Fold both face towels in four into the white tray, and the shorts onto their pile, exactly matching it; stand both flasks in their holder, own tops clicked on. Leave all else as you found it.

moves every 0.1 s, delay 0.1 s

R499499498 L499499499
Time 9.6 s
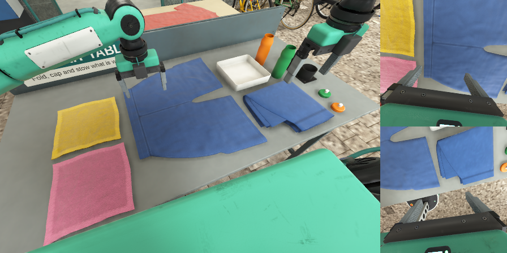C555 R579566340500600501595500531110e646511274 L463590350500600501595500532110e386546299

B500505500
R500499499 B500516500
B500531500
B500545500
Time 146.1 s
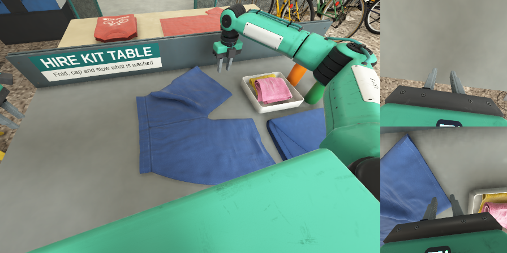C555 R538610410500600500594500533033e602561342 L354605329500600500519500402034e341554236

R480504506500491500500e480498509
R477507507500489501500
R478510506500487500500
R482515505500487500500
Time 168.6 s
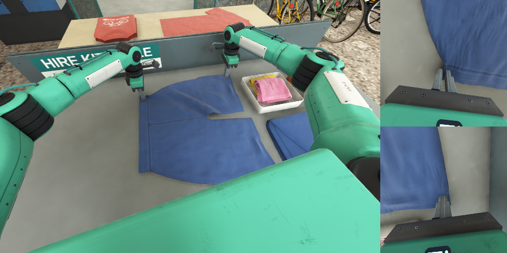C555 R549632428500600500485500599000e592568346 L443633387500600500519500402008e400569305

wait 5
L499502498
hold
L499503499
hold
hold
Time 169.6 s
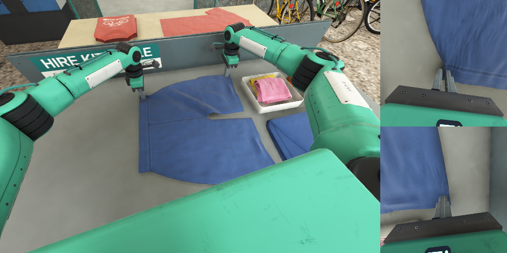C555 R549632428500600500485500599000e592568346 L443633387500600500519500402008e400569305

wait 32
R500499499500501500510
R500498499500501500508
R500497499
R499495498500500500512
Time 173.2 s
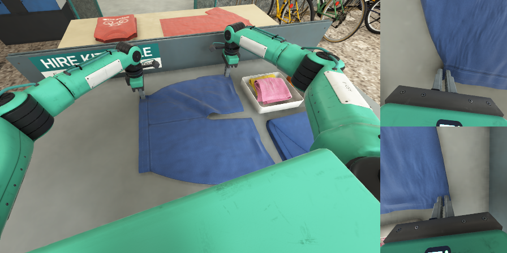C555 R549631428500600500486500599006e592568345 L443633387500600500519500402008e400569305

R499495497
R500497497500500500515
R500498497
R500498496
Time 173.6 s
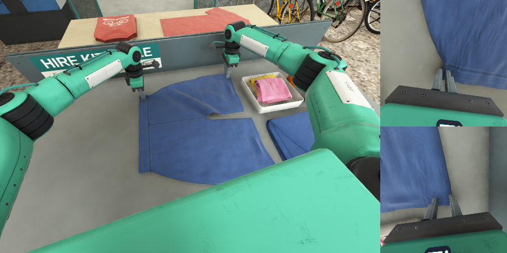C555 R549630427500600500486500599029e593568345 L443633387500600500519500402008e400569305

hold
hold
hold
R499501499
R499503499
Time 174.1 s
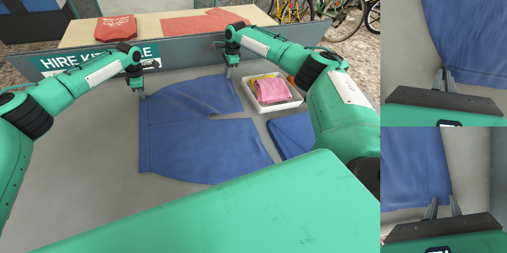C555 R549630427500600500486500599029e593568345 L443633387500600500519500402008e400569305

R499505499
R499506499
R499505499
hold
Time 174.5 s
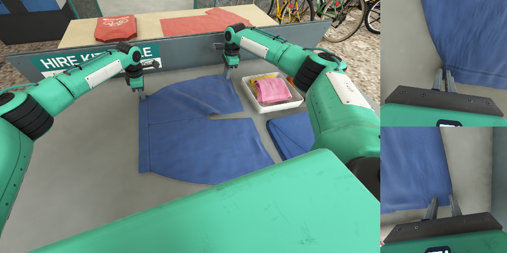C555 R549632427500600500486500599029e593569345 L443633387500600500519500402008e400569305

R500503499 L499503499
hold
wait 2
R499502499500500500494
hold
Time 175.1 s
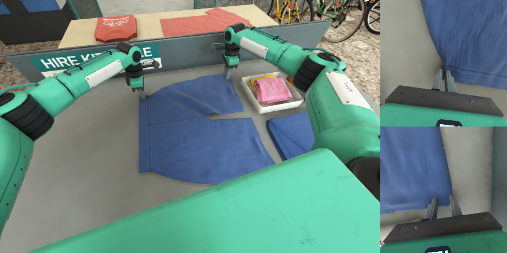C555 R549632427500600500486500599029e593569345 L443633387500600500519500402008e400569305

hold
hold
R500502499500500500494
hold
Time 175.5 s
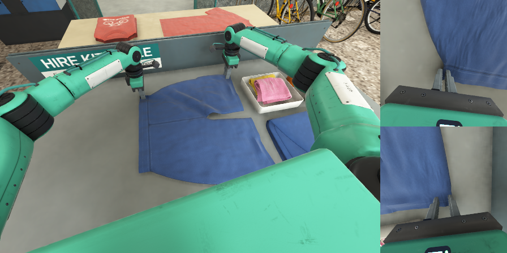C555 R549632427500600500486500599018e593569345 L443633387500600500519500402008e400569305

R500502499501500500497
hold
R500502499500500500497
hold
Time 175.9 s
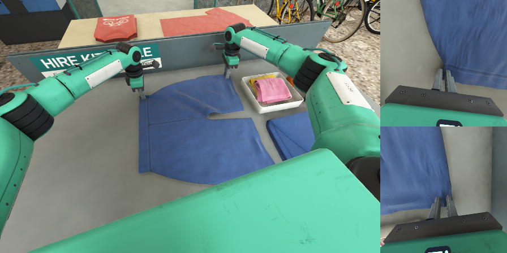C555 R549632427500600500486500599014e593569345 L443633387500600500519500402008e400569305

R500502499500500499497
hold
R500502499500500500494
R500502499500500500494
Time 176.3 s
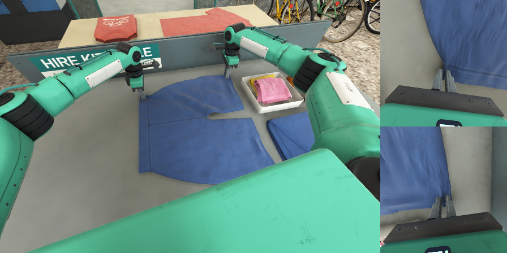C555 R549632427500600500486500599003e593569345 L443633387500600500519500402008e400569305

hold
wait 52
R500501498 L499502498
R501495496 L499497497
R501486494 L499491495
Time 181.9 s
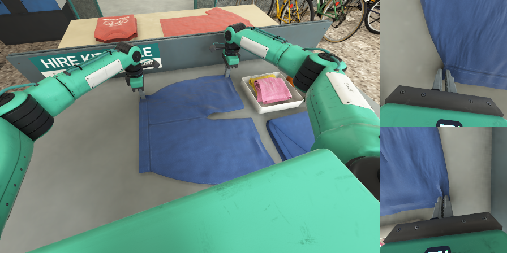C555 R549631427500600500486500599003e594569344 L443632387500600500519500402008e400568305

R501475491500499499500 L500485492501500501500
R501468488501499499500 L500479489
R502467486502499500500 L501478488502501500500
R503467485502499501500 L501480488502501500500
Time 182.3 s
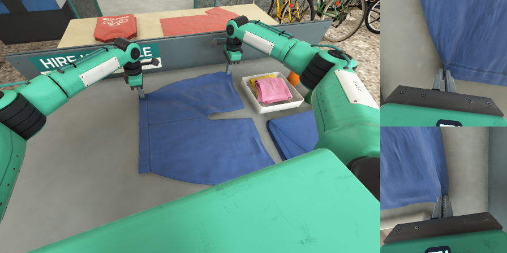C555 R550621423501600501485499599003e600564342 L444626384499600501519501402007e395565303

R503468483502499501500 L501481488502500501500
R502469482502500500500 L502480487502500501500
R502469481502500500500e515487493 L502481486502500500500
R503469479502499500500 L501482485502500500500e490490496
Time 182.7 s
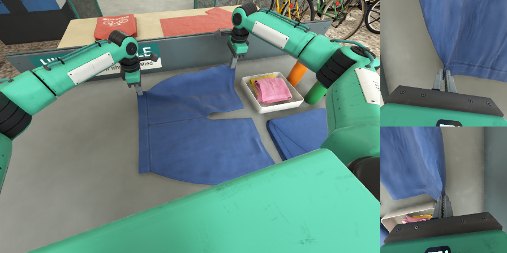C555 R551608416500600505484495599003e608559338 L445618379499600505518505402007e390562300

R503470478502499500500 L501483485503500501500e490490495
R503471478503499501500 L502482485503501501500
R503473478 L502485484502501500500
R503474477502500500500 L502486484502500500500
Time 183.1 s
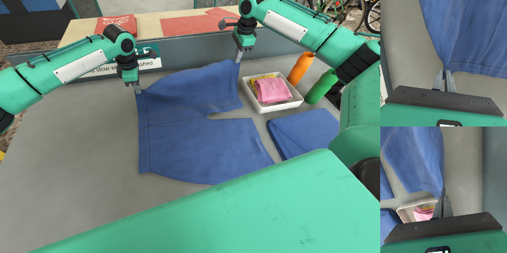C555 R552596407499600509483491598003e616555334 L446611373498600509518509402007e385559298

R503474477503500500500 L502486484503500501500
R504475476504499501500 L502485484503500501500
R504477476503499501500 L502485484503500501500
R504477475503500501500 L501486483504500501500
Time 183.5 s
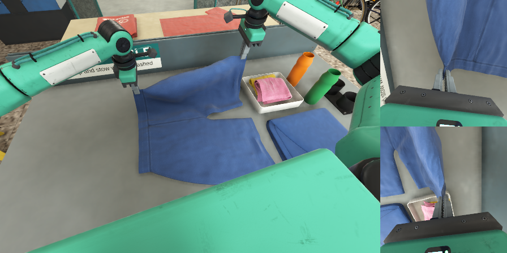C555 R554585398498599513482486597003e623553328 L447605367497599513518513402006e381556295

R503478474504500501500 L502488483504500500500
R503477473504500501500 L502488482504500500500
R504478472503500500500 L502488482504500501500
R505479471503500500500 L502488482504500501500
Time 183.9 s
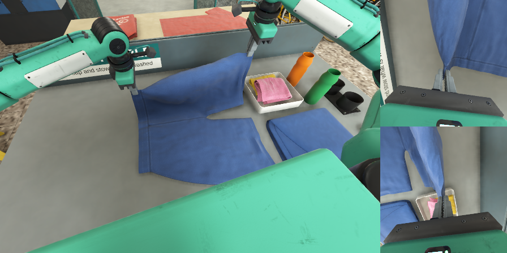C555 R556576387497598519483481597003e629550323 L448600360496598519517519403006e376554292

R505481470504500501500 L502489481503500501500e492492494
R505482470504500501500 L502489481503500501500
R504483472503500500500 L502491483503500501500
R503486476502500500500 L501493485503500500500
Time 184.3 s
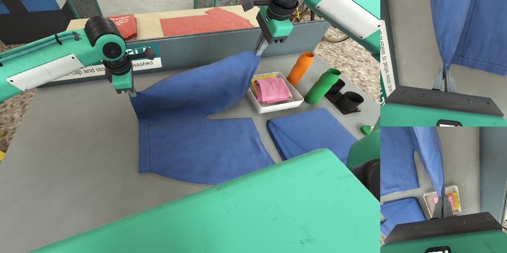C555 R558569375496597525483475595003e635549316 L449595353495597524517525405006e373551290

R502490482502500500500 L500495488502500500500
R502493487 L500496491
R501496492 L500497495501500501500
hold
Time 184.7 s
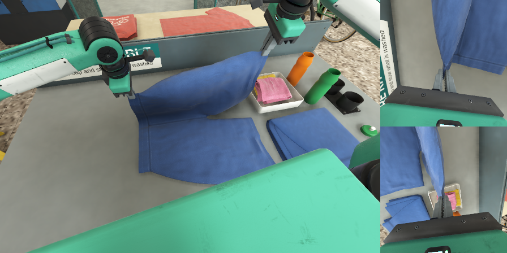C555 R559565368496596527483473595003e637548313 L450593349495596527517527405006e372550289

R499498499500500500500 L499500498500500500500
hold
hold
R500499498
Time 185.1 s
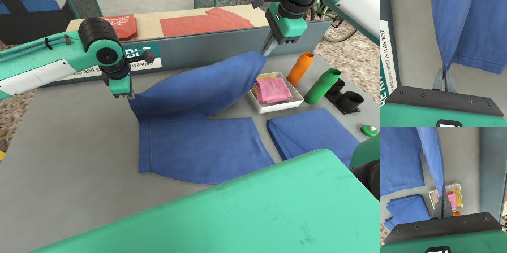C555 R559565368496596527483473595003e637548313 L450593349495596527517528405006e372551289

hold
hold
L499499499
hold
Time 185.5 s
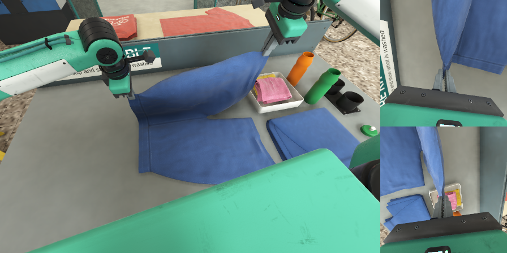C555 R559565368496596527483473595003e637548313 L450593349495596527517528405006e372551289

hold
hold
hold
hold
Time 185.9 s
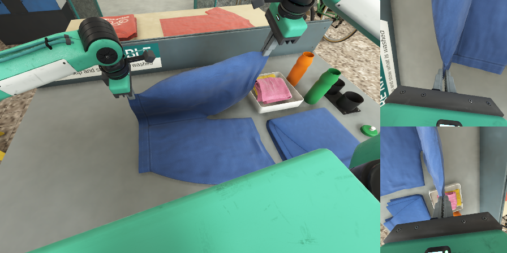C555 R559565368496596527483473595003e637548313 L450593349495596527517527405006e372551289

hold
hold
hold
hold
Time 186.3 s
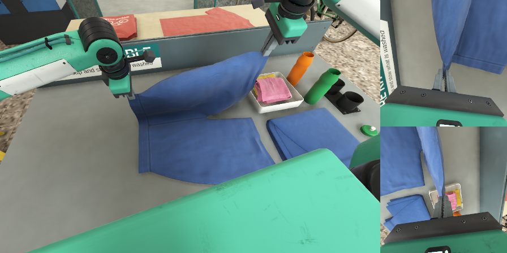C555 R559565368496596527483473595003e637548313 L450593349495596527517528405006e372551289

hold
hold
hold
hold
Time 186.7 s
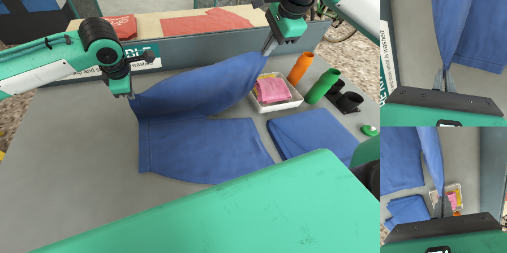C555 R559565368496596527483473595003e637548313 L450593349495596527517528405006e372551289

hold
hold
hold
hold
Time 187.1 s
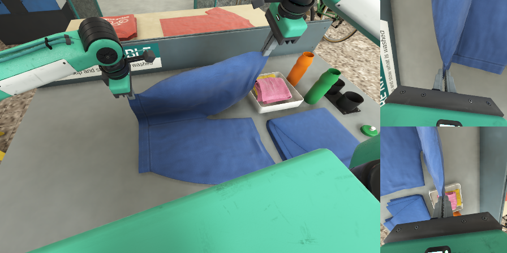C555 R559565368496596527483473595003e637548313 L450593349495596527517528405006e372551289

hold
R499499496 L500499497
R499499493 L501499495
R499499491 L502499494
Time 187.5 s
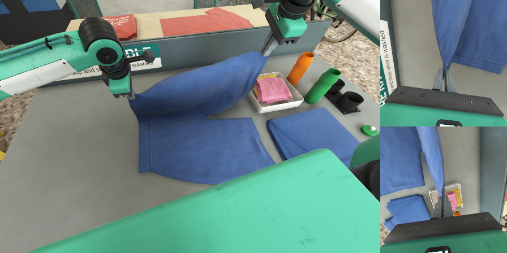C555 R559565367496596527483473595003e637548313 L450593348495596527517527405006e372551289

R499499491 L502499494
hold
hold
hold
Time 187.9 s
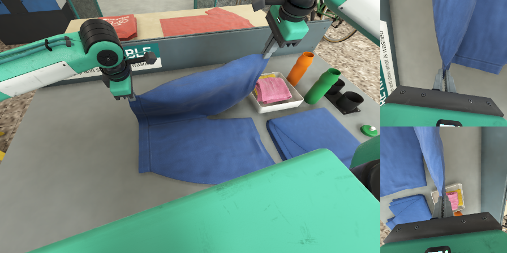C555 R559565365496596527483473595003e638548312 L451593347495596527517528405006e372551289

hold
hold
R499499499 L499499500 B499500500
R498499501 L498499501 B497500499
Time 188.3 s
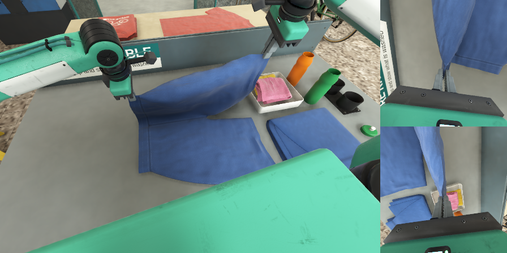C555 R559565365496596527483473595003e638548312 L451593347495596527517527405006e372551289

R497499502 L497499501 B496500499
R496498503 L496498501 B496500499
R495498505 L495499503 B495500498
R494499507500499500500 L494499505500499500500 B493500497
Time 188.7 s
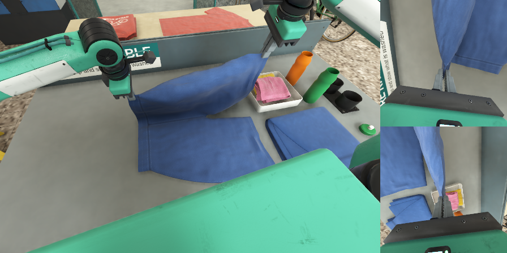C555 R557565367496596527483473595003e636549314 L450593348495596527517528405006e372551288

R494499506 L494499505 B492499497
R493498506e495498507 L494498505 B491499498
R493498509e494497508 L493499507 B490499497
R491499510501499500500 L492499508500499500500 B489500496
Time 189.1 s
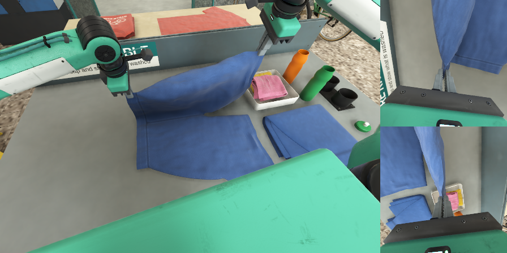C555 R555566371495596526482473595003e634548317 L447593351495596527517527405006e371551288

R490498511 L491499508 B489499496
R490499512 L491499508501499500500 B488499496
R490499512500499500500 L491499509 B487499496
R490499512 L491499510500499500500 B486500496
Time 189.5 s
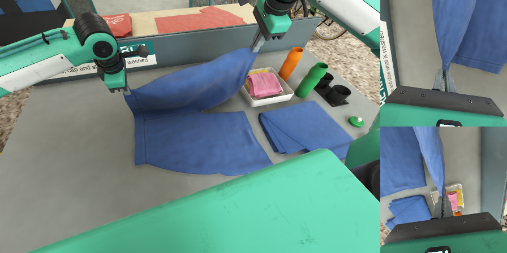C555 R551566376495596527481473594003e630548321 L444593355494596527519528406006e371551287

R489498513501499500500 L489498510500499500500 B485499496
R488498514501499500500 L489499510 B484499495
R488498515 L489499511501499500500 B484499495
R488498515500499500500 L489498511501498500500 B484499494
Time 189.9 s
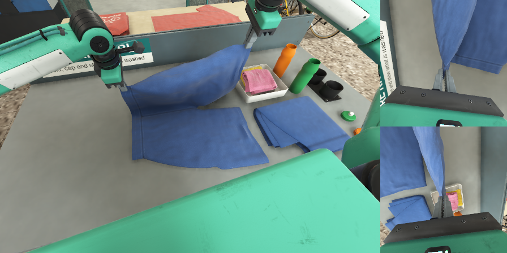C555 R547566382494596527480473594003e625548326 L440593360494596527520527406006e371551287

R486499516 L487499512 B484499494
R486499516501499500500 L487499512500499500500 B483499495
R486498516501499500500 L487499512 B483499495
R486498515 L487498512500499500500 B482499494
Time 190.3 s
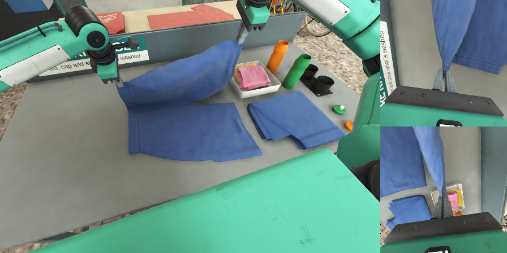C555 R541566390494596527478473594003e619548331 L435593366493596526522527406006e371552287

R487498516501499500500e483496512 L488498512e503497502 B482499494
R486499516501498500500 L488498512501499500500 B483499495
R486498516 L487499512501498500500 B483499495
R486498515500499500500 L486500511 B483499494
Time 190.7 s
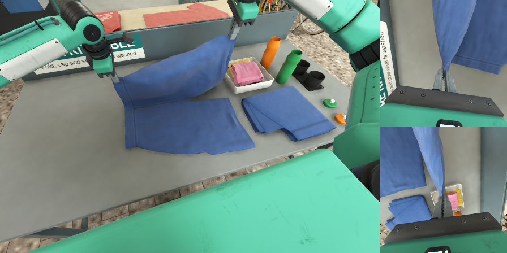C555 R535566397493596527476472593003e612546336 L429593372493596527523528407006e372551287

R486498516500499500500 L487500512 B483499494
R487498515 L488498511500499500500 B483499494
R487499514501499500500 L488498511 B483499495
R487499514 L488499510501499500500 B484499495
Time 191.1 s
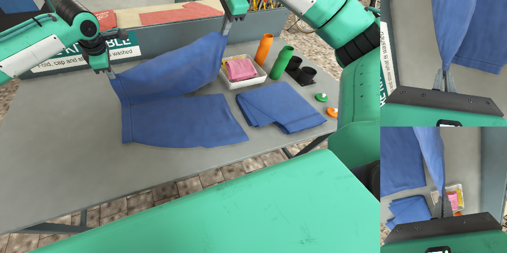C555 R530566404493596526475473593003e605546340 L424593377493596526525527407006e373551288

R487498514501499500500 L488499510501499500500 B485499495
R487498513 L488499510 B485499495
R488499513500499500500 L489499510500499500500 B486499496
R489498511500499500500 L490498508 B486499496
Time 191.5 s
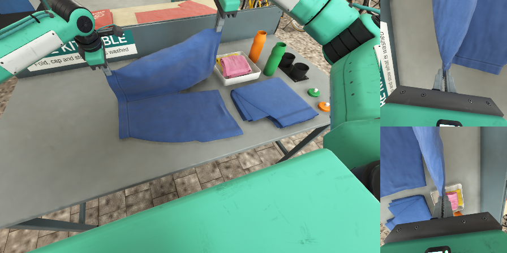C555 R525566411493596527474472593003e598545343 L419593382492596526526527407006e374551289

R489498511 L490498508501499501500 B487499496
R490499510501499499500 L491499507501499501500 B488499496
R491498509e484495506 L492499507500499500500 B489500496
R492499508500499500500e486495505 L492499506 B490500496
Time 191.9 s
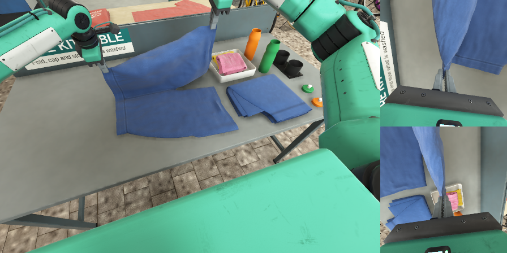C555 R520566416493596526472473592003e592544346 L415593386491596527527528408006e375551290

R492498507 L492499505500499500500 B491499497
R493498507 L493499505 B491499498
R494498506 L495498504 B492500498
R495498504e491500502 L495498502e503497502 B494500498
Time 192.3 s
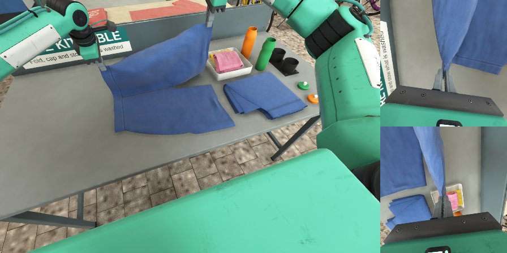C555 R517566420492596526472473592003e588543347 L412593388491596526528527408006e375551291

R495498503501499500500 L495499502 B495499498
R496499503 L497500502 B496499498
R498499502 L499499501500499500500 B497500499
L499498500
